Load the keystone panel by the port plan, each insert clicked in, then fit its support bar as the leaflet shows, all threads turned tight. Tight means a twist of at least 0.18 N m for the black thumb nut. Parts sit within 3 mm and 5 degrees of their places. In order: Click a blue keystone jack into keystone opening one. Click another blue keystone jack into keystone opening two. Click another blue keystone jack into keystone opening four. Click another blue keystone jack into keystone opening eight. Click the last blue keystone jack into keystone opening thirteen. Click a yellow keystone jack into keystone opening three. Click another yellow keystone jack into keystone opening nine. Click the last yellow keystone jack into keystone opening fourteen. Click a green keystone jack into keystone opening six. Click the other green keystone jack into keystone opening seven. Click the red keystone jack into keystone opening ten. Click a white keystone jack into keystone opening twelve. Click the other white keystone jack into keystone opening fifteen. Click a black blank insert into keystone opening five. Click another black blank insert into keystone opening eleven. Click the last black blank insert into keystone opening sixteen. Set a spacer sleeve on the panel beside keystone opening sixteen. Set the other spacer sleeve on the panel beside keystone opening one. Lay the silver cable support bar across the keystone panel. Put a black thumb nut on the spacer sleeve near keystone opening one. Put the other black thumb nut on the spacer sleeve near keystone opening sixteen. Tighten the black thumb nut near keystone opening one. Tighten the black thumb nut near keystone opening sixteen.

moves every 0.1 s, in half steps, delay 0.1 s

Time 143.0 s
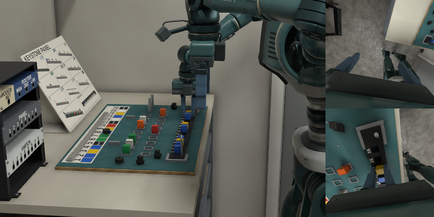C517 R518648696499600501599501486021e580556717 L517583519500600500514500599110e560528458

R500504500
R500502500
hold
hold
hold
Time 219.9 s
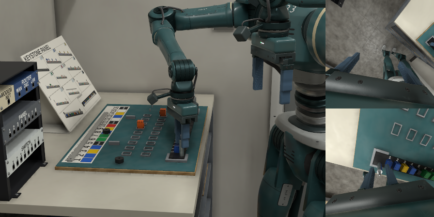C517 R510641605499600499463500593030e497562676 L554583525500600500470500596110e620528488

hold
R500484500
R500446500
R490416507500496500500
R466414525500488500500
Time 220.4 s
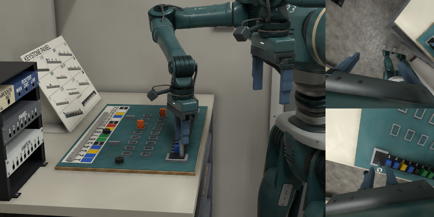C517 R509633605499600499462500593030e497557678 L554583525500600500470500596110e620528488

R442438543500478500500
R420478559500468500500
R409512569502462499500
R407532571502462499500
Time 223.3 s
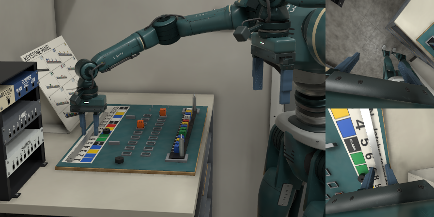C517 R436651660500600500401500512029e501570688 L554583525500600500470500596110e620528488

hold
hold
hold
hold
R500494500
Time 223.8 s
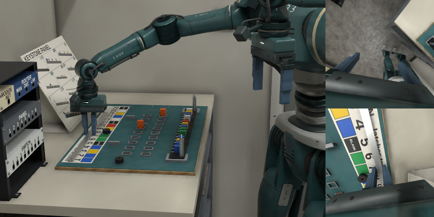C517 R436651660500600500401500512015e501570688 L554583525500600500470500596110e620528488

R500486500
R515464501
R544438501
R576430501
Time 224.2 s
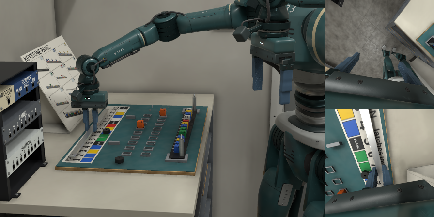C517 R440644660500600501401499512015e502565696 L554583525500600500470500596110e620528488

R601444500
R615462499e543462583
R619474498499502498500
R621480497
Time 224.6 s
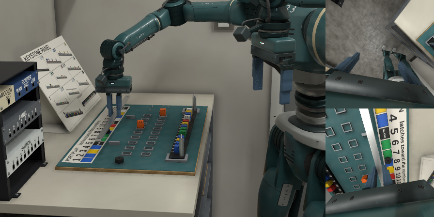C517 R466634660498600500401498513015e511557714 L554583525500600500470500596110e620528488

R621484499
R621488499
R623490499499502498500
R623494499
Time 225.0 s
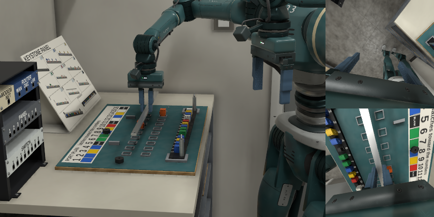C517 R489631660498600500401498513015e521556725 L554583525500600500470500596110e620528488

R623496499
R613498500
R592498500e523498520
R565500500
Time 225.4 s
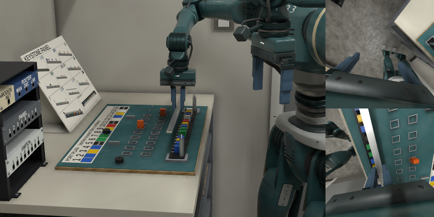C517 R513631660498600500401498514015e529557731 L554583525500600500470500596110e620528488

R529500499
R508500499
hold
hold
R498502501
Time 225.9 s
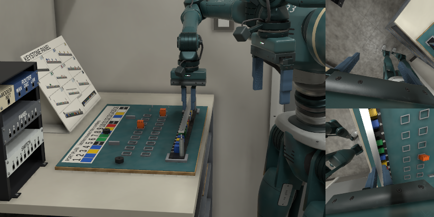C517 R517631660499600500401499514015e529557732 L554583525500600500470500596110e620528488

R498506501497500499500
R500508500
R501508502
R500508500
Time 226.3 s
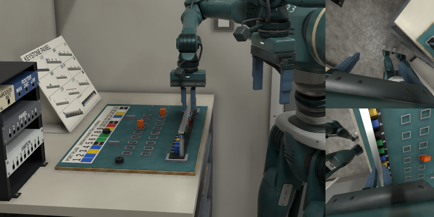C517 R517632660500600499401500514015e530558732 L554583525500600500470500596110e620528488

R500508500
R500506500
hold
hold
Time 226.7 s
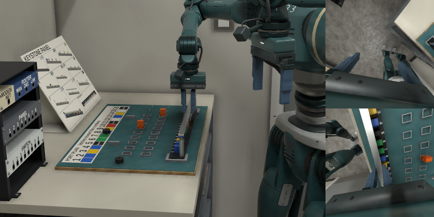C517 R517634660499600499401500514015e529558732 L554583525500600500470500596110e620528488

hold
R500506500
R500514500
R500514500
R500508500
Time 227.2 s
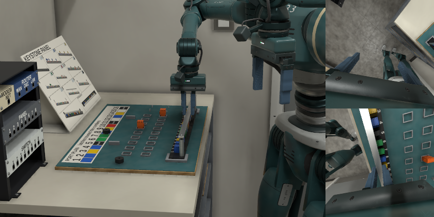C517 R517636660500600500401500514015e529559731 L554583525500600500470500596110e620528488

hold
hold
hold
R500502500500500500525
hold
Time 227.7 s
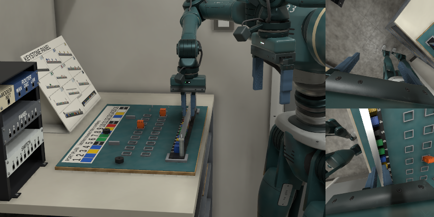C517 R517636660500600500401500514016e528559731 L554583525500600500470500596110e620528488

hold
hold
hold
hold
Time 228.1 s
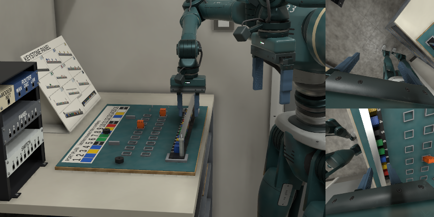C517 R517636660500600500401500514040e528559731 L554583525500600500470500596110e620528488

R500492500
R500480500
R486468483500512500500
R461460456500532500500
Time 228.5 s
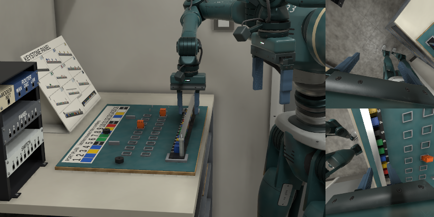C517 R516632659499600500401499517040e528558730 L554583525500600500470500596110e620528488

R441472433500552500500
R428498420500570500500e420492420
R425520415500580500500e423504411 Le500500500
R423530415501582502500e436518409
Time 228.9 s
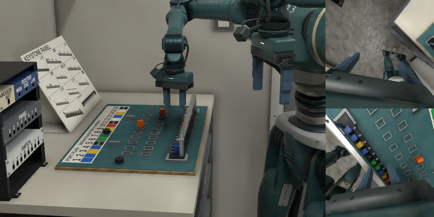C517 R501631642500600500421500561040e512557715 L554583525500600500470500596110e620528488

R425534415501582502500e446522410 Le500500500
R425536417499582503500e454524410
R425536417498582501500e463526409
R423532415498582501500
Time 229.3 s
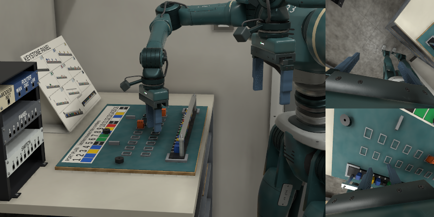C517 R485638624500600500471500596040e502562694 L554583525500600500470500596110e620528488

R423530415501584502500
R423528415501584502500
R429522422499576503500
R441512435499562503500
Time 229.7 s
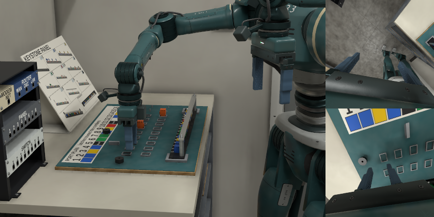C517 R469644606500600500530500595040e498568672 L554583525500600500470500596110e620528488

R459506458501540502500
R482502483501518502500
R495502497
hold
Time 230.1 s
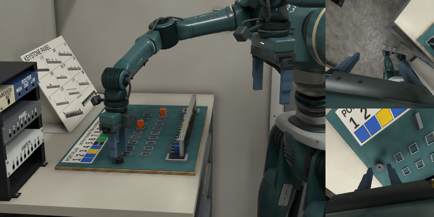C517 R464644600500600500548500588040e498570664 L554583525500600500470500596110e620528488

hold
hold
R502514499498500501500
R505526496
R503528497
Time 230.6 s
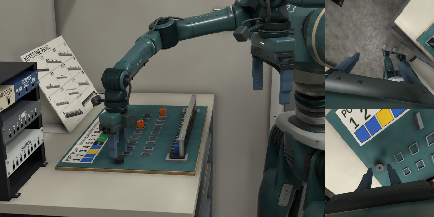C517 R465646600499600499548501588040e499571664 L554583525500600500470500596110e620528488

R501520497
R500510500
hold
R500500500
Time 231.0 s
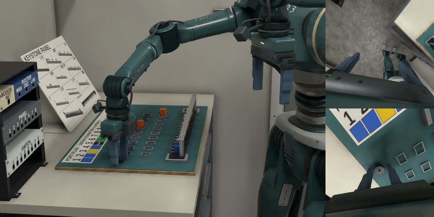C517 R465650599499600499548501588040e499572663 L554583525500600500470500596110e620528488

hold
R500500500500500500460
hold
hold
hold
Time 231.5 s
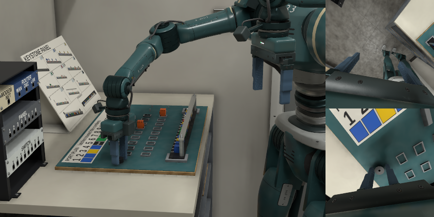C517 R465650599499600499548501588025e499573663 L554583525500600500470500596110e620528488

hold
hold
R500498500
R500484500
R506464500
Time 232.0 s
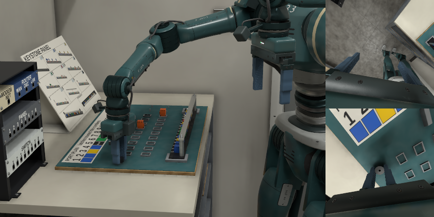C517 R465649600499600499547501588024e499572664 L554583525500600500470500596110e620528488

R537442505
R574428510
R604432515
R617446517
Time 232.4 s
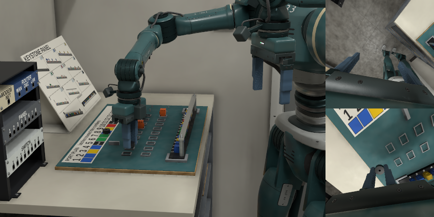C517 R479635601498600499547502588024e497564673 L554583525500600500470500596110e620528488

R623462518
R622472516e501480523
R605486515
R580500513501500496500
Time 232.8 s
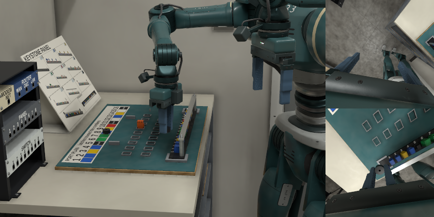C517 R503628605498600499547502588024e498560679 L554583525500600500470500596110e620528488

R546504506
hold
R502502499
hold
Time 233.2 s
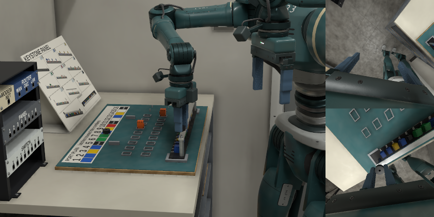C517 R509629606500600499547501588024e498561679 L554583525500600500470500596110e620528488

R500500500
hold
R500502500
R499508498499500503500
R499512498
R500512500
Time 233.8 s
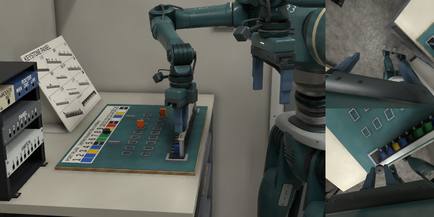C517 R509630605499600498547502588024e498562679 L554583525500600500470500596110e620528488

R500512500
R500514500
R500510500
hold
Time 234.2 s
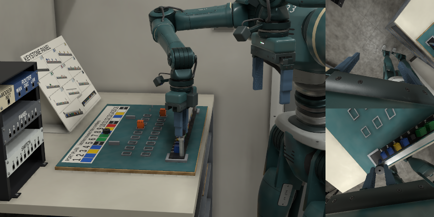C517 R509633605499600499547502588024e498563679 L554583525500600500470500596110e620528488

hold
R500500500
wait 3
R500500500500500500516
hold
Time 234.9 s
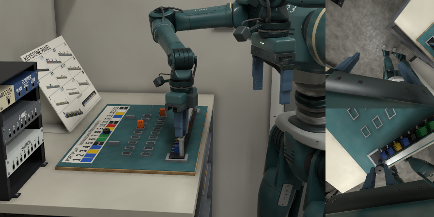C517 R509633605499600499547502588025e498563679 L554583525500600500470500596110e620528488

hold
hold
R500494500
R500482500
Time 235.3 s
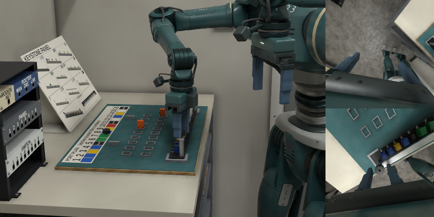C517 R509633605499600499547502588040e498563679 L554583525500600500470500596110e620528488

R488470510500496500500
R462464537500482500500
R435472560500468500500
R421500574500458500500
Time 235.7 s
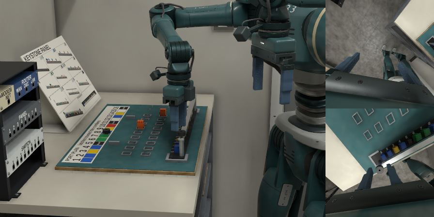C517 R504626610499600499539502592040e499559687 L554583525500600500470500596110e620528488

R416524579502450499500
R414536580502448499500
R414538580500448500500
R416540579500446500500e519508540
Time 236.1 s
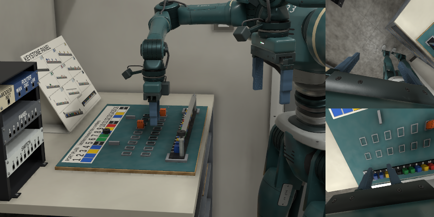C517 R485631627500600499504501600040e504561700 L554583525500600500470500596110e620528488

R416540579501446502500e516506531
R415538577501446502500e510506520
R416536579501446502500
R412530580501446502500
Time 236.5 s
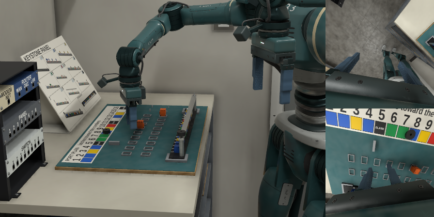C517 R467640645500600499465501594040e506562705 L554583525500600500470500596110e620528488

R417524577500450500500
R432514564500458500500
R451508545501468502500
R475502521
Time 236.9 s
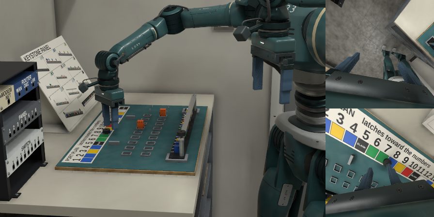C517 R451644660501600499436501577040e506565704 L554583525500600500470500596110e620528488

hold
hold
hold
hold
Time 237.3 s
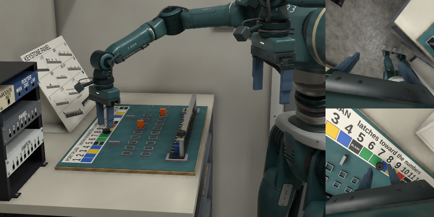C517 R449644661500600500433500574040e506565704 L554583525500600500470500596110e620528488

R500514500
R503526501
R503528501
R500520500
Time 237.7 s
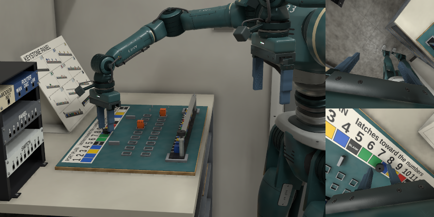C517 R449649662500600500433500574040e506567703 L554583525500600500470500596110e620528488

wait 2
R500500500
hold
R500500500500500500460
hold
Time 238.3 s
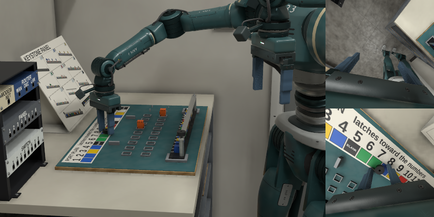C517 R449650662500600500433500574040e506568703 L554583525500600500470500596110e620528488

hold
hold
hold
hold
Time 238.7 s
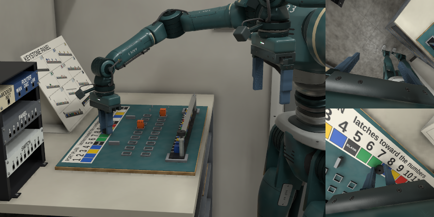C517 R449650662500600500433500574023e506568703 L554583525500600500470500596110e620528488

R500494500
R500470500
R508446506498498501500
R546454532500490500500
R586478561500480500500
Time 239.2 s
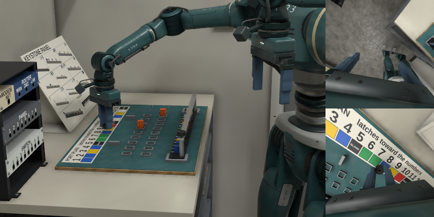C517 R451642663499600499432500573023e509563710 L554583525500600500470500596110e620528488

R606488576499472498500
R608486577499466498500
R607482573499464498500
R607480573499462498500
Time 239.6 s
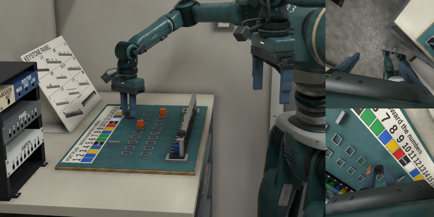C517 R473639679499600499418499557023e528560730 L554583525500600500470500596110e620528488

R608478575499462498500
R610478574501462497500
R608476575502462499500
R605476574500462500500e642490537 Le500500500
